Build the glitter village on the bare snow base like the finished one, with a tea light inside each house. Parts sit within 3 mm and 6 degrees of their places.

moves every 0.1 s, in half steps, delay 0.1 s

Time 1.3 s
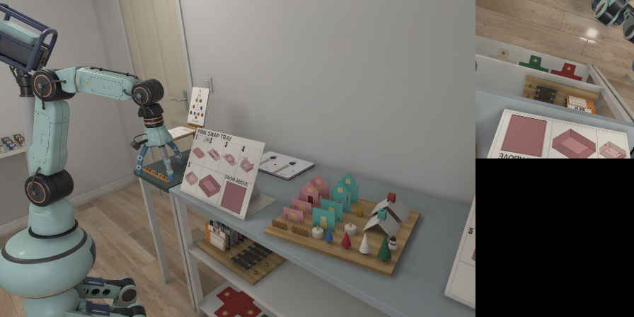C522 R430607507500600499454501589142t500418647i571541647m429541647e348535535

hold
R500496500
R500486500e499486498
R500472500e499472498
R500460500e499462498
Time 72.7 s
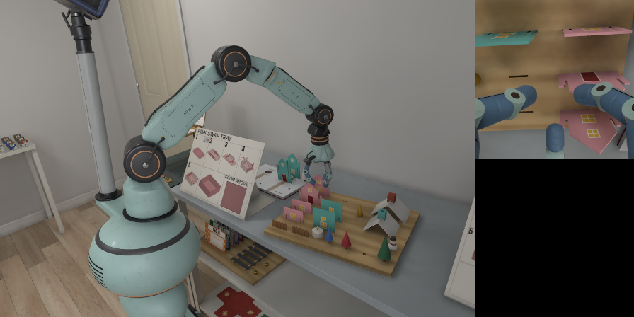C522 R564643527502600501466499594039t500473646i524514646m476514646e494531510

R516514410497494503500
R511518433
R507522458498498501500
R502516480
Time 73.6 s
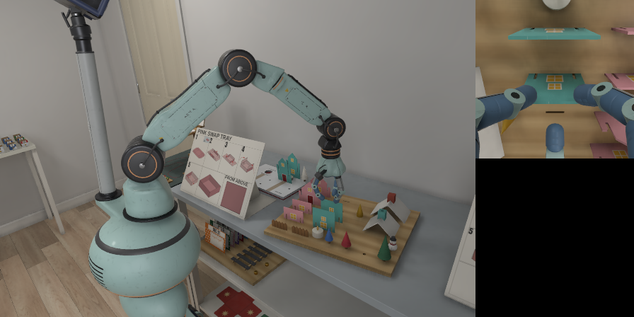C522 R567648508501600499462501593039t500473646i524514646m476514646e498533501

R501526502
R503528501i496498500m504497500
R500522500t500504500i496498500m504497500
R500512500i496498500m504497500
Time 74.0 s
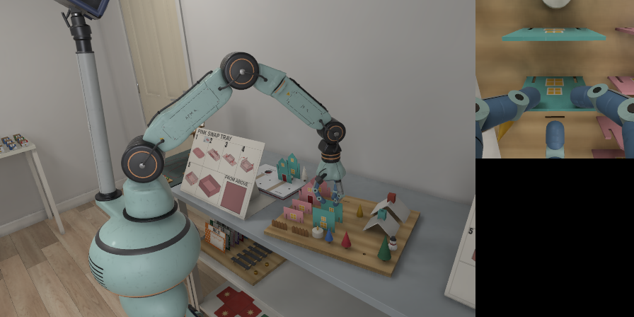C522 R567652509501600499462501593031t500477646i521512646m480512646e500535501

Rt500504500i496498500m504498500
Rt500504500i496497500m504498500
Ri496497500m504498500
Rt500504501i496497500m504498500
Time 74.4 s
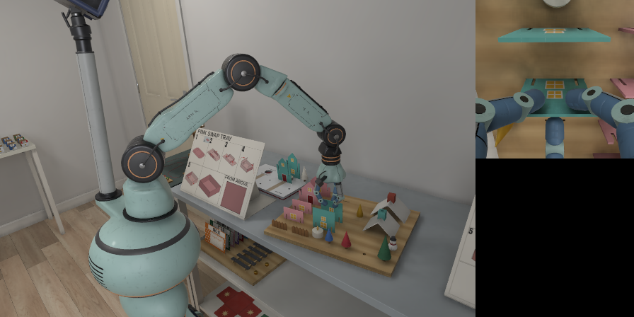C522 R567654509501600499462501593021t500482646i516510646m484509647e501536502

Rt500504501i496498500m504497500
Rt500504500i496498500m504497500
Rt500506500i496498500m504497500
Rt500505500i496497500m505498500
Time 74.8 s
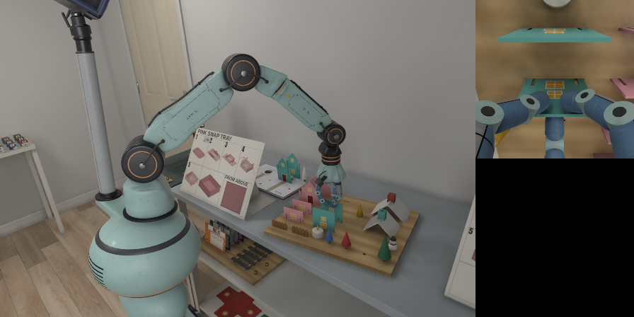C522 R567654509501600499462501593011t500486647i512507647m489506647e501536502

Rt500505500i495497500m501500500
Rt500500499
R500500500t500499499i494497499
R500492500t500507497i493497496m510494495
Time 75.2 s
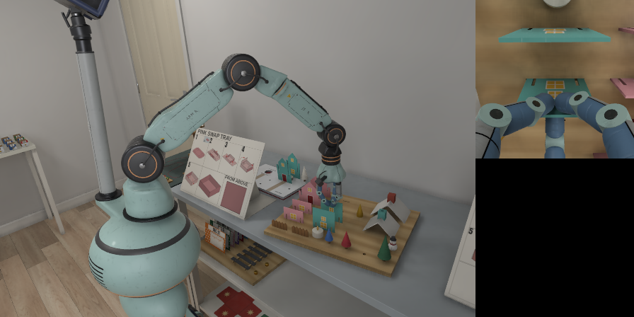C522 R567654509501600499462501593004t500490647i508504647m490506648e501536502

R500484500t500513494i486493490m517490490
R500478500t500517492i482491486m522488486
R500474500t500515492
R500470500m520488486
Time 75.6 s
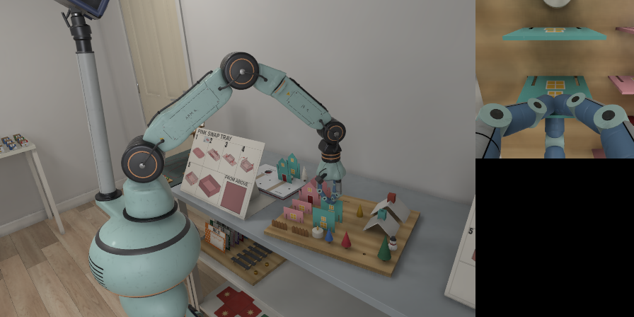C522 R567651509501600499462501593000t500493646i506503646m491505647e499535501

R500472500
R500482500
hold
R500500500
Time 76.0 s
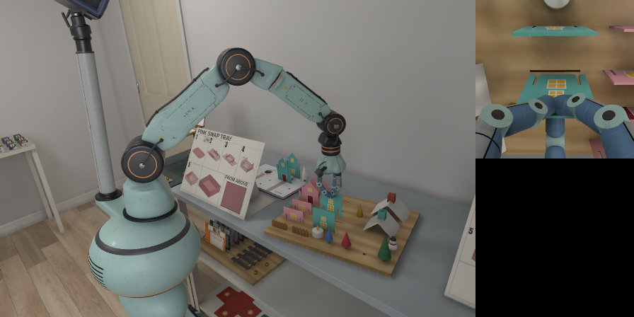C522 R567645509501600499462501593000t500493646i506503646m491505647e497532501

hold
R500496500
R500472500
R499446503
R497426509500504500500
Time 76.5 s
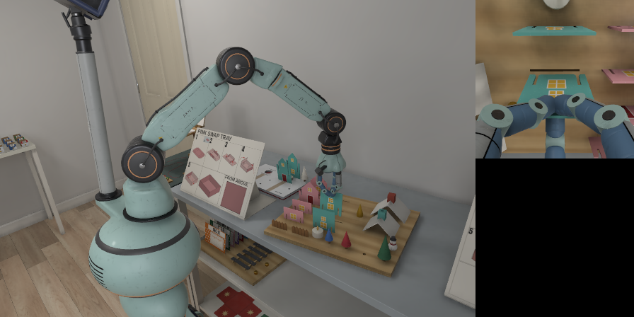C522 R567643509501600499462501593000t500493646i506503646m491505647e497531501

R492424522500512500500
R488442540500522500500
R483468556500530500500
R480486566498534501500
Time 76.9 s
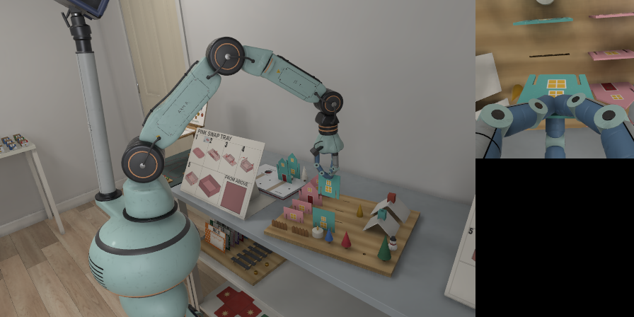C522 R566628513501600499471501596000t500493646i506503646m491505647e490524502

R479490568498536501500
R477492571500538500500
R477492571500538500500
R477494571500538500500
